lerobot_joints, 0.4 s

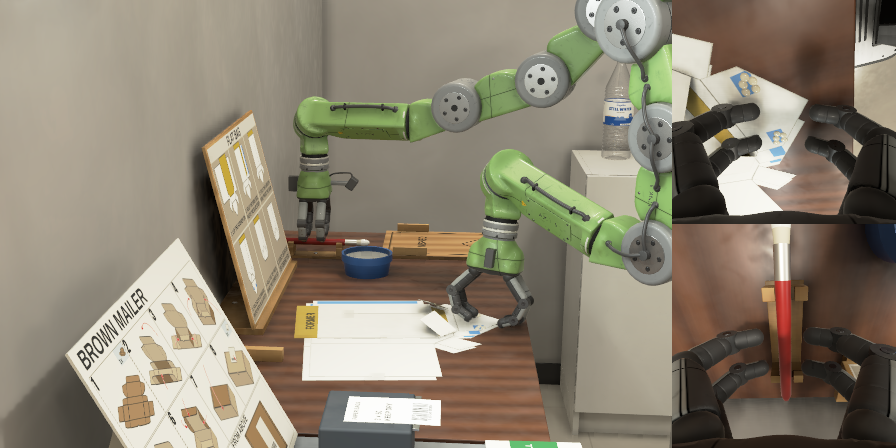R joints 15 41 18 30 34 -107 -71, 638 -351 34, 0 0 -100, 0 100 0, 35, tips 18 -26 131, 18 26 130, -18 25 130, -18 -24 131. L joints -42 -21 10 119 118 138 149, 293 59 2, 11 11 -99, -95 31 -7, 44, tips 18 30 131, 18 -30 130, -18 -30 131, -18 30 130. Torso joints 730. Base. Camera 358 1881 617, 10 -97 -24, -99 -10 0
{"right_j1.pos": 15.4, "right_j2.pos": 40.5, "right_j3.pos": 18.0, "right_j4.pos": 30.0, "right_j5.pos": 33.9, "right_j6.pos": -106.9, "right_j7.pos": -71.4, "right_grip.pos": 28, "right_thumb_x.pos": 17.9, "right_thumb_y.pos": -25.7, "right_thumb_z.pos": 130.7, "right_index_x.pos": 18.4, "right_index_y.pos": 25.6, "right_index_z.pos": 130.0, "right_middle_x.pos": -18.4, "right_middle_y.pos": 25.3, "right_middle_z.pos": 130.2, "right_ring_x.pos": -18.4, "right_ring_y.pos": -23.9, "right_ring_z.pos": 130.8, "left_j1.pos": -41.9, "left_j2.pos": -20.5, "left_j3.pos": 10.2, "left_j4.pos": 119.1, "left_j5.pos": 118.1, "left_j6.pos": 138.3, "left_j7.pos": 148.7, "left_grip.pos": 35, "left_thumb_x.pos": 18.5, "left_thumb_y.pos": 30.1, "left_thumb_z.pos": 130.6, "left_index_x.pos": 18.4, "left_index_y.pos": -29.9, "left_index_z.pos": 130.1, "left_middle_x.pos": -18.4, "left_middle_y.pos": -30.0, "left_middle_z.pos": 130.8, "left_ring_x.pos": -18.4, "left_ring_y.pos": 29.8, "left_ring_z.pos": 130.5, "t1.pos": 729.9, "forward.pos": 0.0, "left.pos": 0.0, "turn_left.pos": 0.0}

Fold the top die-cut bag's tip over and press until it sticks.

{"right_j1.pos": 14.1, "right_j2.pos": 27.9, "right_j3.pos": 33.4, "right_j4.pos": 37.1, "right_j5.pos": 42.1, "right_j6.pos": -121.7, "right_j7.pos": -68.4, "right_grip.pos": 68, "right_thumb_x.pos": 18.8, "right_thumb_y.pos": -54.5, "right_thumb_z.pos": 146.6, "right_index_x.pos": 18.4, "right_index_y.pos": 51.8, "right_index_z.pos": 146.1, "right_middle_x.pos": -18.4, "right_middle_y.pos": 51.6, "right_middle_z.pos": 146.4, "right_ring_x.pos": -18.4, "right_ring_y.pos": -51.5, "right_ring_z.pos": 146.4, "left_j1.pos": -42.2, "left_j2.pos": -20.5, "left_j3.pos": 10.0, "left_j4.pos": 119.1, "left_j5.pos": 118.2, "left_j6.pos": 137.8, "left_j7.pos": 149.4, "left_grip.pos": 36, "left_thumb_x.pos": 18.5, "left_thumb_y.pos": 31.1, "left_thumb_z.pos": 131.4, "left_index_x.pos": 18.4, "left_index_y.pos": -30.4, "left_index_z.pos": 130.4, "left_middle_x.pos": -18.4, "left_middle_y.pos": -30.3, "left_middle_z.pos": 130.9, "left_ring_x.pos": -18.4, "left_ring_y.pos": 30.1, "left_ring_z.pos": 130.5, "t1.pos": 729.6, "forward.pos": 0.0, "left.pos": 0.0, "turn_left.pos": 0.0}
